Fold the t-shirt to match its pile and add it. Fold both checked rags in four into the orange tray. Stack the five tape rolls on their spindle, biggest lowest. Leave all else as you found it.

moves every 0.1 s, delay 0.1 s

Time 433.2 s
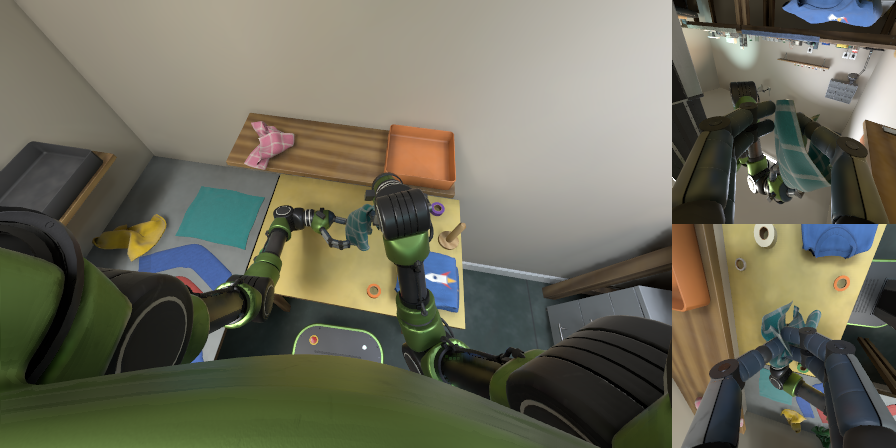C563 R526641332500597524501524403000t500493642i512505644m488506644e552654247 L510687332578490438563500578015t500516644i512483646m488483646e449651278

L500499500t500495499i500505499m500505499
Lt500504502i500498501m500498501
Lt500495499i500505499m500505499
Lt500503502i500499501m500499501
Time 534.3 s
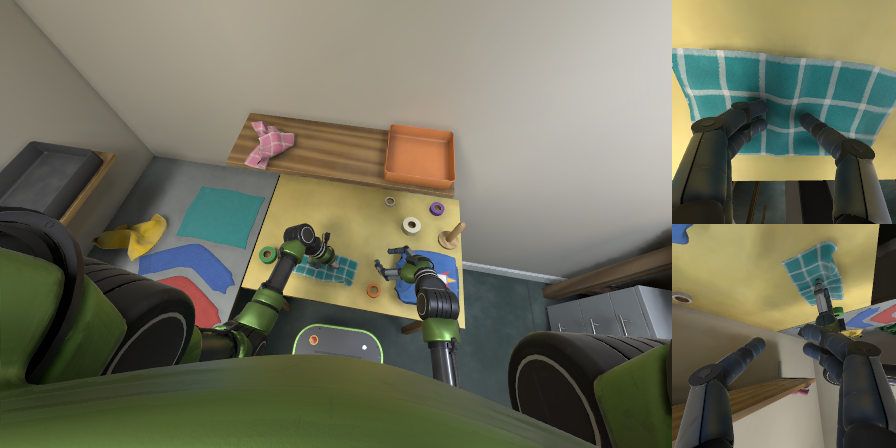C563 R537688316444565552432500427040t500471645i512528646m488528646e550640189 L487733326500600501595500470032t500525646i512476647m488476647e444653252

Lt500485495i500512497m500511497
Lt500480492i500515495m500515495
L500502499t500486495i500511497m500511497
Lt500495499i500505499m500505499
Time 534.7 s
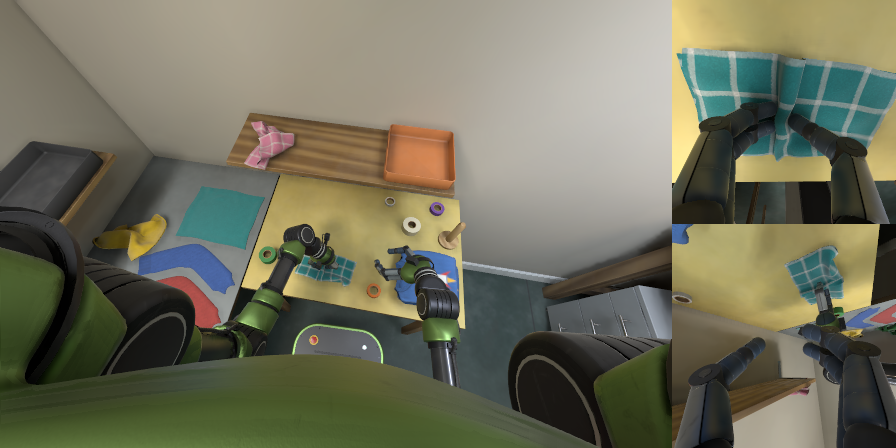C563 R537688316444565551432500427040t500471645i512528646m488528646e550640189 L487734325500600500595501470001t500507639i512489643m488489643e444653252

L500501499t500503503i500500502m500500502
L500502500t500505504i500498502m500498502
L500503500t500505503i500497502m500498502
hold
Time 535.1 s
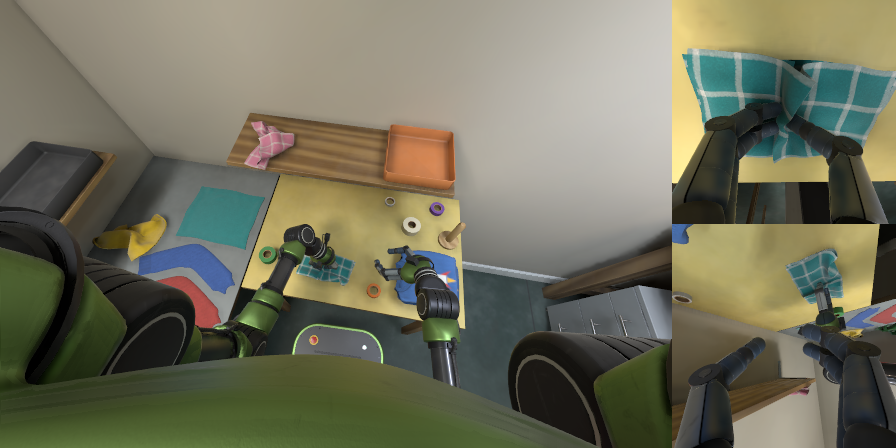C563 R537688316444565552432500427040t500471645i512528646m488528646e550640189 L487734325500600500595501470004t500510642i512489644m488488644e444653252

Lt500504502i500497502m500497502
hold
Lt500504502i500496502m500496502
L499503499t500505502
Lt500507502i500494502m500494502
L499503499t500509502i500492502m500493502
